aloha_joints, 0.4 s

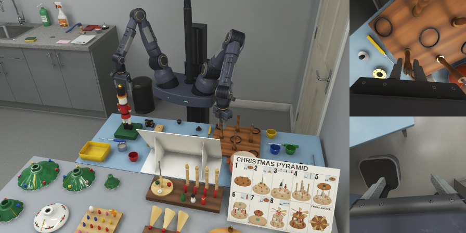R joints 10 2 -23 127 -24 42 -17, 271 -379 891, 0 0 -100, 0 -100 0, 110. L joints 35 22 11 106 -31 48 -31, 398 398 865, 0 0 -100, 45 89 0, 26. Torso joints 477. Base. Camera 1705 822 1902, -71 -40 -58, -45 89 -6
[0.612, 0.385, 0.200, 1.845, -0.542, 0.835, -0.546, 0.23, 0.181, 0.028, -0.403, 2.224, -0.423, 0.741, -0.290, 1.00, 0.477, 0.000, 0.000, 0.000]

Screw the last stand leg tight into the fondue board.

[0.460, 0.383, 0.011, 1.840, -0.446, 0.811, 0.287, 0.23, 0.181, 0.028, -0.403, 2.223, -0.423, 0.741, -0.291, 1.00, 0.477, 0.000, 0.000, 0.000]
